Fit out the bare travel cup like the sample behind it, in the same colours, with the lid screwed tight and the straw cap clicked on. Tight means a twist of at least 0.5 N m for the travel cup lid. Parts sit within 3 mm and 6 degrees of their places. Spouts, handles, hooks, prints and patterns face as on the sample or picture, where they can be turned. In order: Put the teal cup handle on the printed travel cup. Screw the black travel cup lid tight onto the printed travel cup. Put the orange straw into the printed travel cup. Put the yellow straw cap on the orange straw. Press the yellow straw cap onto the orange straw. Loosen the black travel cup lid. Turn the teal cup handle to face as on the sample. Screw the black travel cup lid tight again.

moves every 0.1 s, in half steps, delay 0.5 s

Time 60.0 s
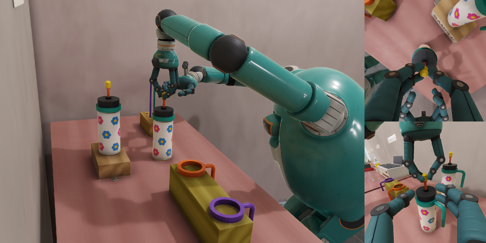C520 R498577534459512409409500541039t500471645i512528647m488528646e567583644 L490575515499600500410499544005t500512645i512491646m488491647e531530454

Lt500499500i500501500m500501500
Lt500501500i500499500m500499500
Lt500502500i500497500m500497500
Lt500503500i500496500m500496500
Lt500506500i500493500m500491500
Li500493500m500491500
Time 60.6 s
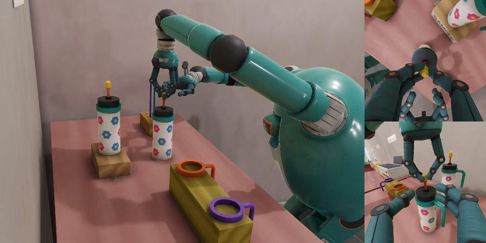C520 R498577534459512409409501541039t500471645i512528647m488528646e567583644 L490575515499600500410499544005t500512646i512490646m488491647e531530454

Lt500503500i500496500m500495500
hold
hold
L500492500
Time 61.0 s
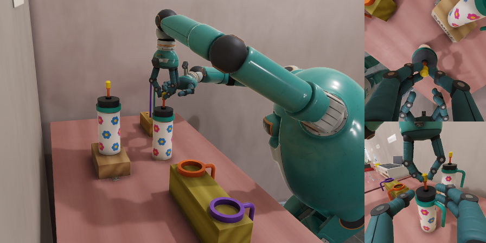C520 R498577534459512409409501541039t500471645i512528647m488528646e567583644 L490575515499600500410499544009t500514646i512488646m488489647e531530454

L500476500
L502466499
L509468495
L516476491
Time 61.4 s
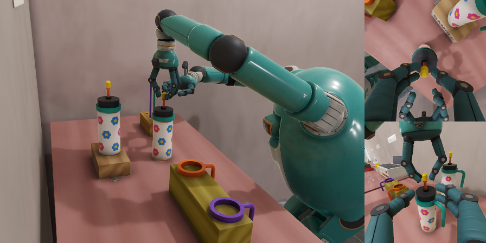C520 R498577534459512409409500541039t500471645i512528647m488528646e567583644 L490575515499600500410499544021t500519646i512482646m488481647e531530454

L523490484499500498500
L522500485
L512502493
hold
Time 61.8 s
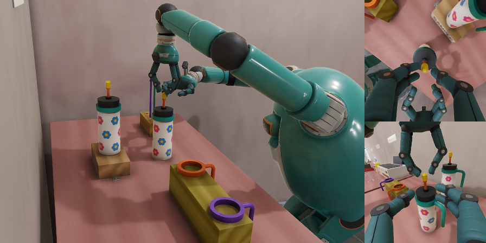C520 R498577534459512409409500541039t500471645i512528647m488528646e567583644 L490569515499600500410499544021t500519646i512482646m488481647e531528455

hold
hold
hold
L500504500
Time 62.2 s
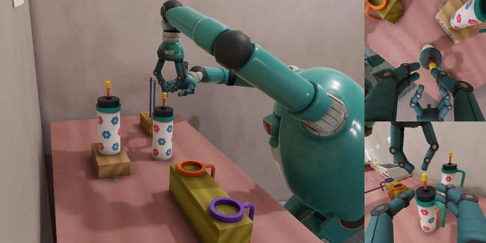C520 R498577534459512409409500541039t500471645i512528647m488528646e567583644 L494568513500600500410500544021t500519646i512482646m488481647e533527451

L500506500
L500508500
L500508500
L502510499
L502510499
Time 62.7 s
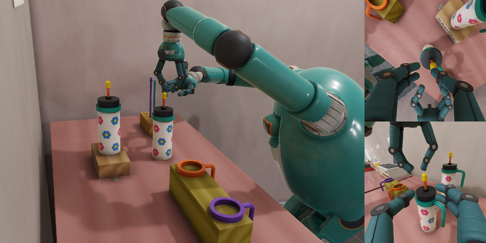C520 R498577534459512409409501541039t500471645i512528647m488528646e567583644 L494568512500600500410500544021t500519646i512482646m488481647e533527451

L501514497
L501518497
L501522497t500501500
L502526496
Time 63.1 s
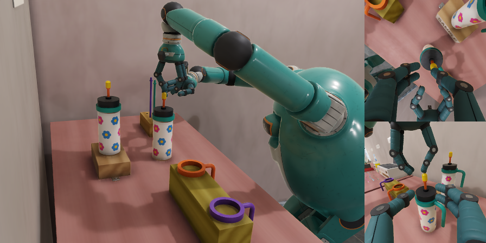C520 R498577534459512409409501541039t500471645i512528647m488528646e567583644 L494569512500600500410500544021t500519646i512482646m488481647e533527451

L502530496
L502532496t500503502
L502536496
L502538496t500506504
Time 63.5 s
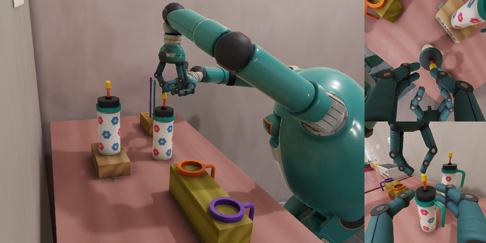C520 R498577534459512409409500541039t500471645i512528647m488528646e567583644 L495570512499600501410498543019t500518645i512482646m488481647e533527450

L502542496t500507505
L501546495t500509506
R496502500 L496502500500500500500t500511507
L495502499t500512507
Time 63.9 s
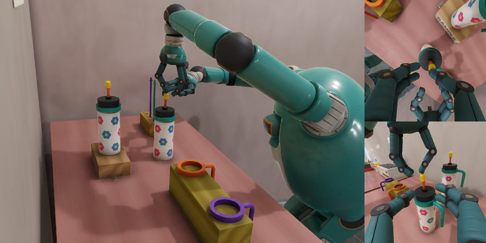C520 R499577534459512409409500541039t500471645i512528647m488528646e567583644 L495570512497600502410497543016t500515643i512482646m488481647e533528448

R497498499 Lt500510505
hold
Lt500505501
hold
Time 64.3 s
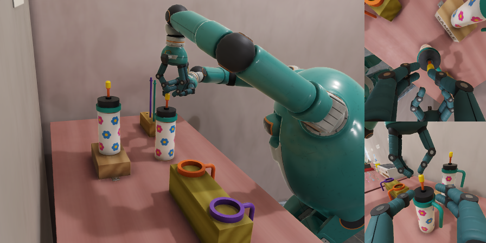C520 R499577534459512409409500541039t500471645i512528647m488528646e567583644 L496571512496600503410495543015t500514642i512482646m488481647e533528447

R498500501t500497500i500504500m500503500 L497510499t500503500
R499480505t500488500i500512500m500512500 L497494499t500502500
R500456512t500480500i500520500m500520500 L500472500t500504500i500497500m500498500
R500434516 L518442499t500509498i500489500m500490500
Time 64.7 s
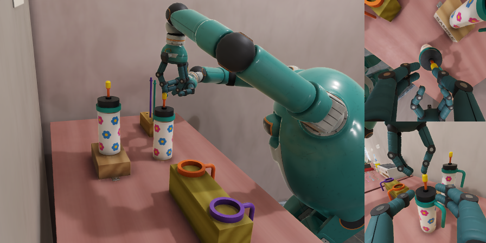C520 R498577534459512409409500541039t500471645i512528647m488528646e567583644 L495569512495600503410494543023t500522648i512482646m488481647e533528447

R502424520 L540424498t500515498i500481500m500481500
R503432517m500504500 L564422496t500520498i500475500m500475500
R501450511t500499500 L581432493t500518499i500479500m500479500
R499474507 L572448493
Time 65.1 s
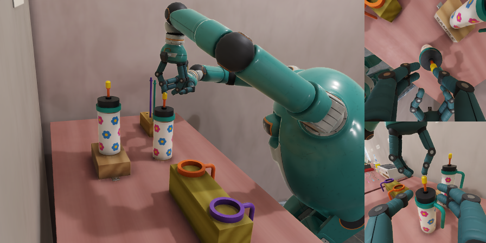C520 R498574534459512409409500541052t500465646i512534647m488534646e567582644 L495568512496600502410496543025t500524648i512482646m488481647e533527448

L551466496e523474492
L527482499e514484497
hold
Li500499500
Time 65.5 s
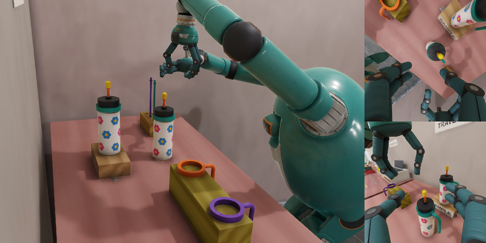C520 R499561538459512409409500541079t500451646i512547647m488547646e568575646 L503554512496600503410496543055t500538646i512466647m488466647e537521448

hold
R502504499t500504500i500497500m500497500 L498502501t500502500i500497500m500497500
R506524506500502500500t500512500i500489500m500488500 L483510503499490498500
R508550514500504500500t500512500i500489500m500488500e523514517 L465518506499478498500i500498500
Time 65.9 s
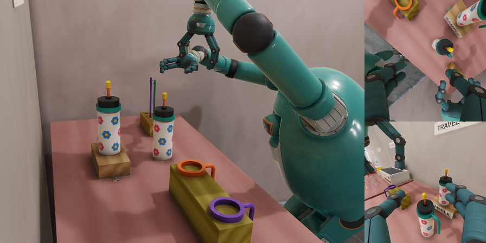C520 R499557539459512409409500541080t500451646i512548647m488548647e568574646 L515546511496600502410496543079t500549645i512453647m488453647e542516445

R511578524500508500500t500509500i500488500m500488500 L446534510499464498500
R513598527500510500500t500511500i500488500m500488500 L438548512500454500500
R507610524500510500500t500504500i500496500m500497500 L434554513500448500500
R494610517500510500500t500503500i500498500m500498500 L434554510500446500500
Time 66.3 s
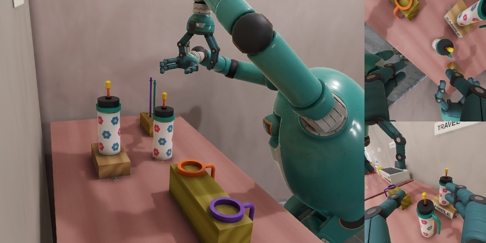C520 R499558539459512409409500541077t500453646i512547647m488547647e568574646 L515546511497600502410496543082t500550645i512451647m488452647e542516446

R473606513500510500500t500503500i500497500m500497500 L442558508500448500500
R456596511502510499500t500505500i500494500m500495500 L454564508502452499500
R454568496t500505500m500495500 L473558506502462499500
R466536480t500503499i500498499m500498499 L489544501500474500500
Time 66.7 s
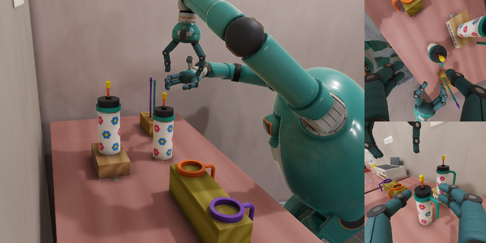C520 R501576544454512412411500547049t500466646i512532647m488532647e575579650 L503554513497600501401497515084t500551645i512450647m488450647e539519450

R481514483t500502500i500498500m500498500 L500524500500488500500
Ri500499500 L502508499500496500500
hold
hold
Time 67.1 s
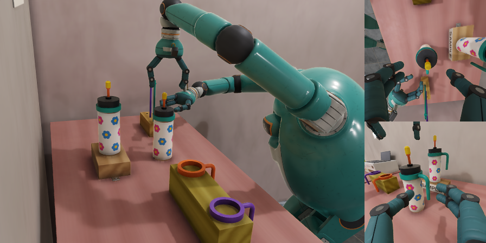C520 R494598546448512416415500553041t500470646i512529647m488529647e577593649 L491567515498600500403498477084t500551645i512450647m488450647e534524454

R492506482e483488491 L498526501
R484508461 L496552500
R481506458 L496560500
R481506467t500505500i500495500m500496500 L497552499t500494500i500504500m500503500
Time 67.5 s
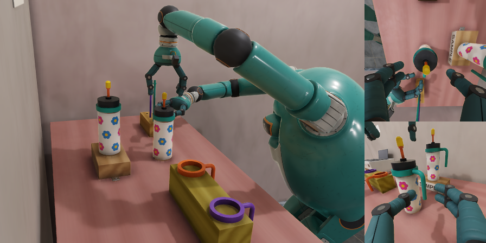C520 R491601544448512416415500553036t500473646i512526647m488527647e574598645 L491572515498600500405498468084t500551645i512450647m488450647e533526454

R483504475m500495500 L498540501i500505500m500504500
R487504482t500506500i500495500m500495500 L501530502
R494502490501500502500t500504500i500495500m500495500 L500516500i500505500m500504500
Rt500503499i500497499m500498499 Lm500504500
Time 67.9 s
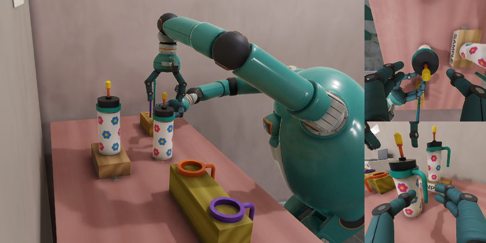C520 R489602538448512416415500553036t500473646i512526647m488526647e570595643 L491579515498600500405498468084t500551645i512450647m488450647e532528453

Rt500509497i500493498m500493498 L500500500t500499500m500504500
Rt500503499i500498499m500498499 Lt500498500i500505500m500505500
Rt500507498i500495499m500495499 L500500500t500495500i500505500m500505500
Rt500501501i500498501m500498501 Lt500495500i500505500m500505500
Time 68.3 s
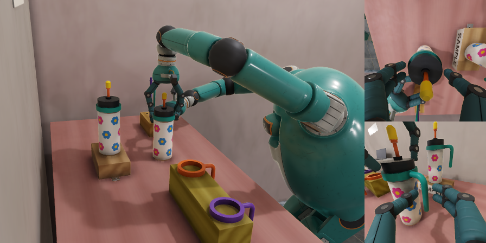C520 R486603533448512416415500553026t500479646i512521647m488522647e565594639 L490587515499600500405499469074t500546645i512455647m488454647e530531452

Ri500498501 Lt500495500i500505500m500505500
Rt500496502i500498501m500498501 Lt500501500i500501500m500505500
Ri500496500m500496500 Lt500496500i500503500m500503500
Ri500496500m500496500 Lt500487499i500509499m500508499
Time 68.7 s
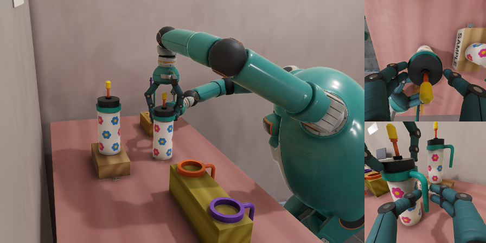C520 R486603533448512416415500553015t500485644i512516645m488517645e564593639 L490587515498600500405498469069t500544645i512459647m488458647e530532452

Ri500495500m500496500 Lt500479497i500514498m500513498
Ri500496500m500496500 Lt500478496i500515497m500515497
Ri500495500m500496500 Lt500478496i500517497m500517497
Ri500495500m500498500 Lm500518497
Rt500503499i500499499
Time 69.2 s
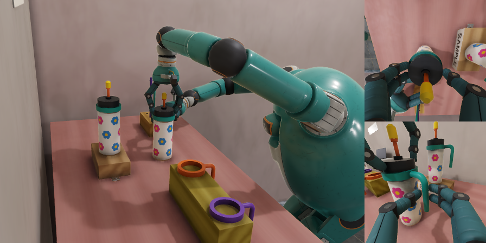C520 R486603533448512416415500553013t500484645i512513646m488514646e564593639 L490587515498600500405498469064t500542645i512462647m488462647e530532452

Rt500510496i500494497m500494497
Rt500516493i500490494m500488494
Rt500517492i500487493m500486493
R500500500t500514493i500488494m500487494
hold
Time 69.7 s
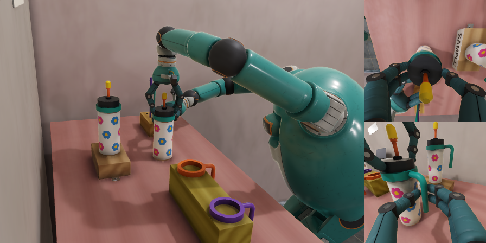C520 R485603533448512416415500553009t500483646i512508647m488510647e564593639 L490587515498600500405498469060t500539646i512463647m488462647e530532452

Rt500513494m500488495
hold
hold
R498500501500498500500
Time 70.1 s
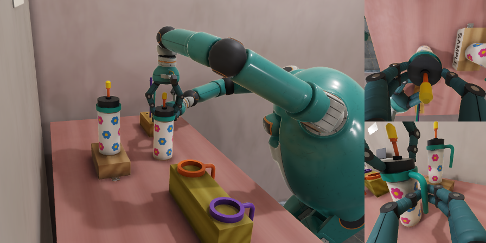C520 R485603533448512416415500553001t500488643i512506645m488508645e564593639 L490587515498600500405498469060t500539646i512463647m488462647e530531452

R496500500500494500500
R495502499499492498500
R493500499500490500500
R493500499500490500500
R493500499498492501500
R496500500498494501500t500514494i500491497
hold
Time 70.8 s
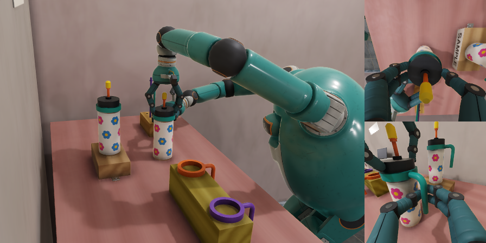C520 R485603533449513415414500552000t500489643i512504644m488507645e565598637 L490587515498600500405498469060t500539646i512463647m488462647e530532452

hold
hold
Rt500511496i500494497m500492497 Lt500474494i500520496m500520496
Rt500504499i500498499m500497499 Lt500465489i500527493m500527493
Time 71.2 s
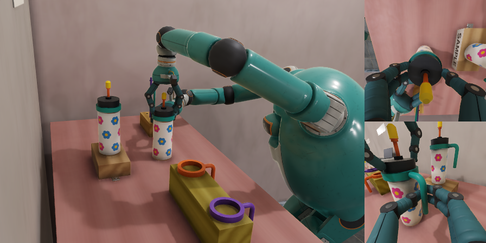C520 R484603532456512411410500545000t500489643i512503644m488506645e565605633 L490587515498600500405498468060t500539646i512463647m488462647e530532452

Rt500499500i500501500m500501500 Lt500464488i500528493m500529493
Rt500498500i500502500m500502500 Lt500463488i500528493
Rt500497500i500504500m500504500 L503500501501502497500
R497500499t500497499i500505500m500505500
Rt500493500i500512501m500508501
Rt500492501i500511501m500508501 L501500502500502500500
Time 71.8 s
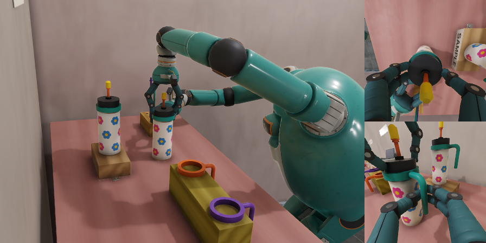C520 R484603532457512410410500543000t500489644i512503645m488506645e565606633 L490587515498600500405498468059t500539646i512463647m488463647e530531452

Ri500509501
Rt500499501i500505501m500504501 L500500500
R503500501t500502501 Le502494503
R506498506
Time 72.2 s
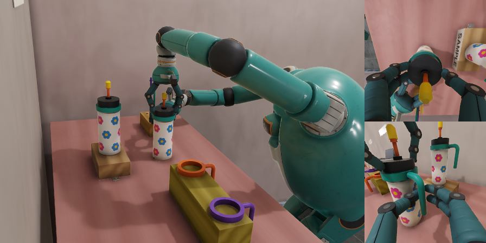C520 R483603533457512411410500543007t500484644i512507645m488510645e565606633 L490587515499600500405499468059t500539645i512463647m488462647e530532452

R510498510
R511498512t500501500i500501500
R509498511
hold
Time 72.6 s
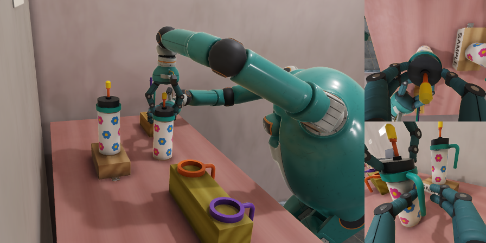C520 R483603533457512411410500543022t500477645i512517646m488517646e565606632 L490587515499600500405499469059t500539645i512463647m488462647e530532452

hold
Rt500504500i500496500m500496500
Rt500505500m500495500
Rt500505500i500495500m500495500
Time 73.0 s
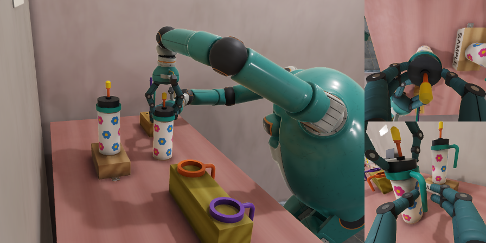C520 R486602535457512411410500544021t500480646i512518646m488518647e566606634 L490587515499600500405499469059t500539645i512463647m488462647e530531452

Rt500505500i500495500m500495500
Rt500500499i500495500m500495500
Rt500499500i500495500m500495500
Ri500495500m500499500
Ri500495500
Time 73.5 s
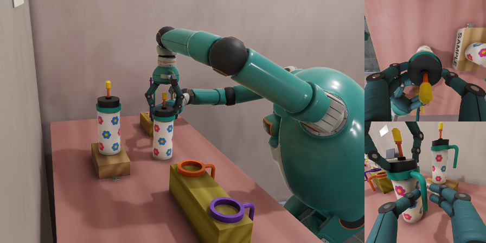C520 R486602535457512411410500543014t500483646i512515646m488515647e567606635 L490587515499600500405499469059t500539645i512463647m488462647e530531452

Rt500502499i500499499m500498499
Rt500514494i500491495m500489495
Rt500526487i500482491m500480491
Rt500532481i500476487m500474487
Rm500475487
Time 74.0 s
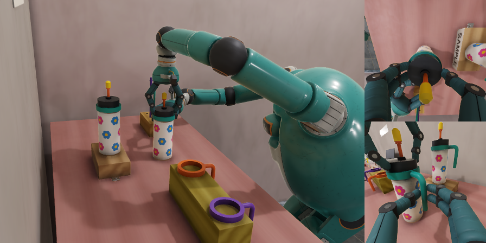C520 R486602535457512411410500543010t500483646i512510647m488511647e567606635 L490587515499600500405499469059t500539645i512463647m488462647e530531452

R501500502
Rt500530482
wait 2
L499500498500504500500
L499500498500510500500
L500500500500514500500
L502500499500514500500
L502500499499516498500
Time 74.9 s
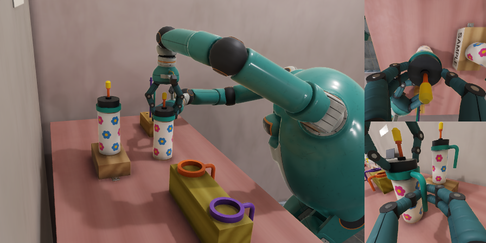C520 R486602535457512411410500543005t500486645i512508646m488509646e567606635 L490587515499600500405499469059t500538645i512463647m488462647e530531452

L503500501499516498500
L503500501499512498500
L505500501500510500500
L505500501500510500500
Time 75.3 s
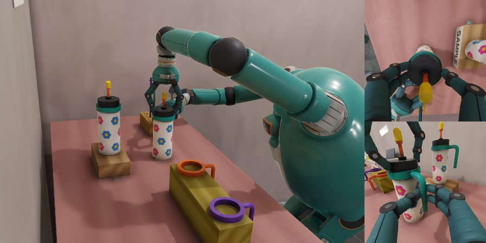C520 R486602535457512411410500543005t500486645i512507646m488508646e567606635 L490587515498600500403498475059t500539645i512463647m488462647e530531452

Ri500480489m500478488 L505500501501510497500
L505500501501510497500
hold
L505500501499510498500
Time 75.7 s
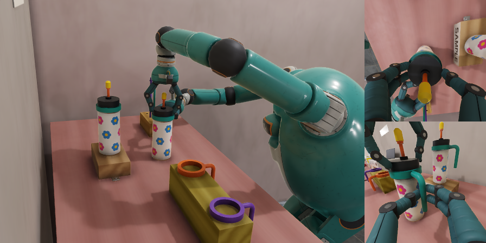C520 R486602535457512411410500543005t500485645i512506645m488507646e567606635 L490587515498600500402498483059t500539645i512463647m488463647e530532452

hold
L505500501499510498500
L508500502501510497500
L508500502500510496500
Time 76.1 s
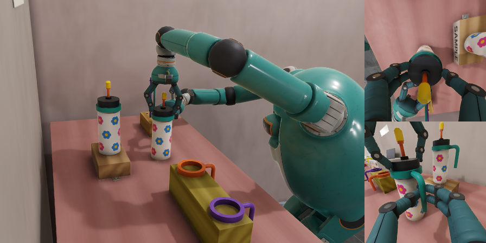C520 R487602535457512410410500543004t500485645i512506645m488507645e567606635 L489587515498600501401498486059t500539645i512464647m488463647e530532451

Ri500482491m500479489 L507500501500512496500
hold
R500500500500500500500 L500500500500498500500
L500500500500498500500
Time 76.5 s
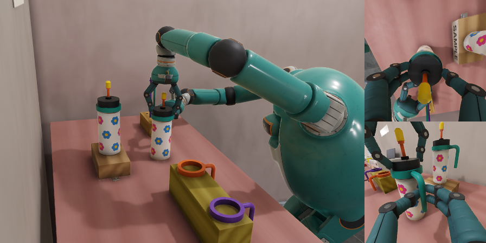C520 R487602535457512410410500543005t500484645i512506644m488507645e567606635 L489587515498600500401498488059t500539645i512464647m488463647e530532451

hold
hold
hold
Rt500527486i500485493m500483492
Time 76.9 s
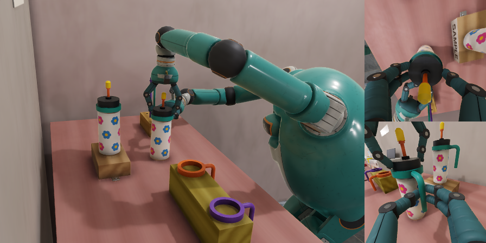C520 R487602535457512410410500543004t500484645i512505644m488506645e567606635 L489587515498600500400498492059t500540645i512464647m488464647e530532451

Rt500511496i500494498m500493498
Rt500499500i500501500m500501500
Rt500498500i500502500m500502500
Rt500498500i500503500m500503500
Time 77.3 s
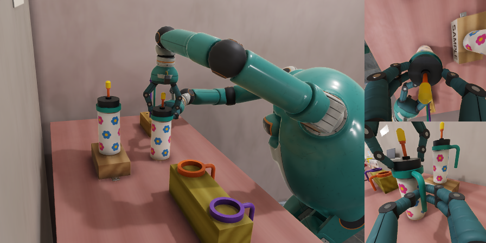C520 R487602535457512410410500543005t500484645i512506645m488507645e567606636 L489587515497600500401497490059t500540645i512464647m488464647e530532451

Rt500498499i500504500m500504500
Rt500495500i500510501m500509501
Rt500495499i500510501m500509501
Rt500496500i500508501m500508501
Rt500501500i500505501
R501500502t500499500i500507500m500507500
R508500509t500491500i500514500m500514500
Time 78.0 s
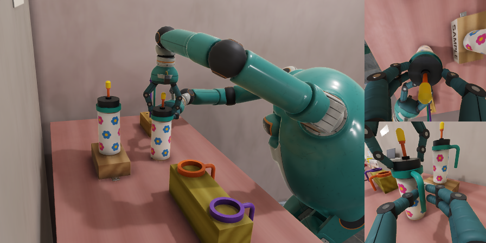C520 R487602535457512410410500543012t500480646i512509645m488510645e567606635 L489587515498600500400498491059t500540645i512464647m488464647e530532451

R516500521500502500500t500482500i500521500m500521500
R522504522t500475500i500526500m500526500
R524508518498504501500t500473500i500528500m500528500
R526512513498506501500
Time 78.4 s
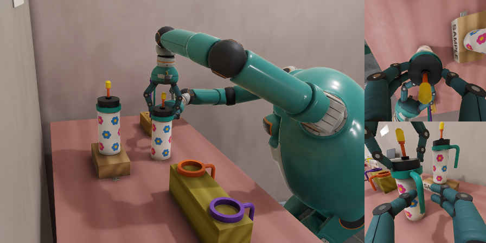C520 R487602535457512410410500543026t500475645i512518646m488519646e567606635 L489587515498600500400498491059t500540645i512464647m488463647e530532451

R528516505500506500500
R526520497500506500500 L500498500500494500500
R523522492498506501500i500502500 L500500500500488500500
R521524488498506501500 L501500502500486500500
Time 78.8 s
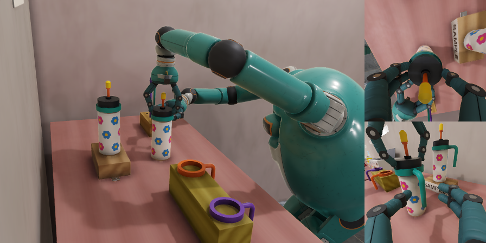C520 R490603538457512411410500544060t500460646i512538647m488538647e571606639 L489587515498600500400498491059t500540645i512464647m488463647e530532451

R520524486500506500500 L501498502500484500500
R516524484500506500500e469420511 L500498500500482500500
R514522485500504500500e464418502 L499500498500482500500
R510526485500506500500e468444493 L499500498500484500500
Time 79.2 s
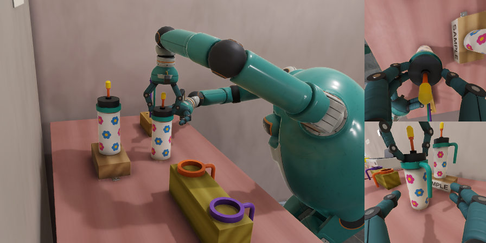C520 R495606540452511413412500548098t500442646i512557646m488557647e575604643 L489587515498600500401498489059t500540645i512464647m488463647e530532451

R507528484e477478488 L500498500498488501500
R504530484500504500500e482500485 L501498502498492501500
R500526484
R498518488 L500500500
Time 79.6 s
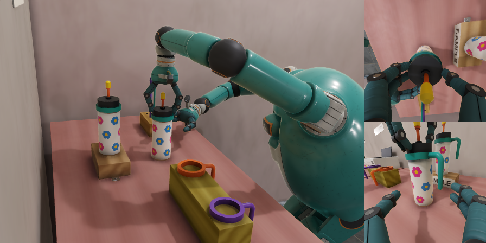C520 R499610537449510415414500551099t500441645i512558646m488558647e573595646 L489587515498600500402498479059t500540645i512464647m488463647e530532452

hold
hold
R484498477
R469498449t500505500i500495500m500496500
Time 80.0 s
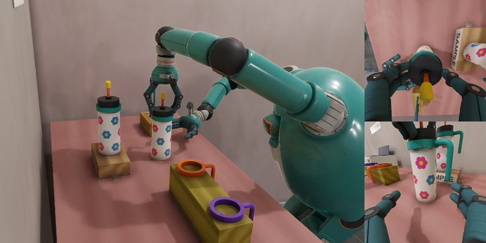C520 R501616534446509416416500554099t500441645i512558646m488558647e567588643 L489587515498600499405498469059t500540645i512464647m488463647e530531452

R457500432t500513500i500488500m500488500
R452504428i500488500m500488500
R454506432i500488500m500488500
R461506439t500504500i500488500m500488500
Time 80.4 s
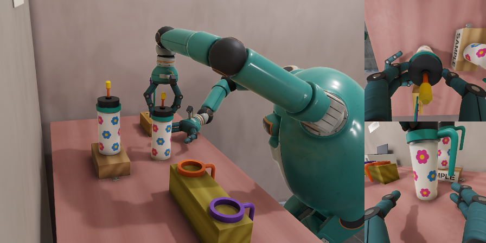C520 R501619532445509417417500555099t500441645i512558646m488558647e566590642 L489587515498600499405498468059t500540645i512464647m488463647e530531452

R471506452t500503500i500488500m500488500
R479504468t500505500i500488500m500488500
R489502485t500507500i500488500m500488500
Rt500511500i500488500m500488500
